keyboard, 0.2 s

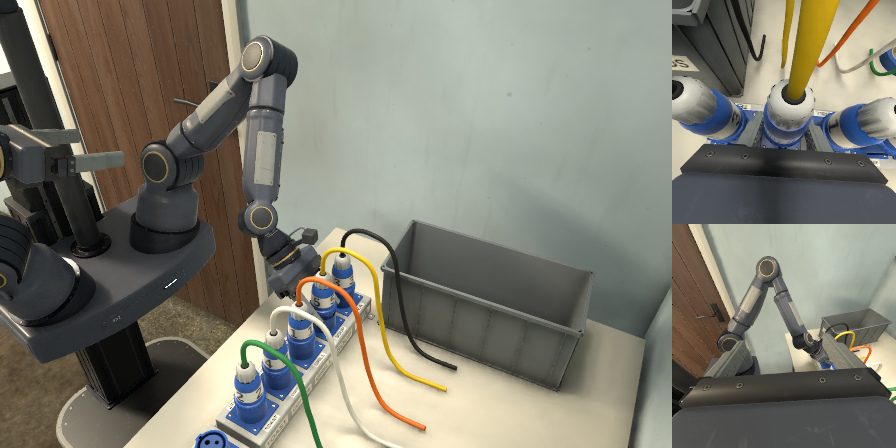R -359 388 689, 60 32 73, 78 -4 -63, 110. L -23 784 740, 58 72 -37, -51 -3 -86, 54. Base. Camera 878, 0 61 79, 100 0 0

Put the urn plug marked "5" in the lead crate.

R> d1 w2 L> a5 s7 i2 l1 x10 B 0 0 0.1
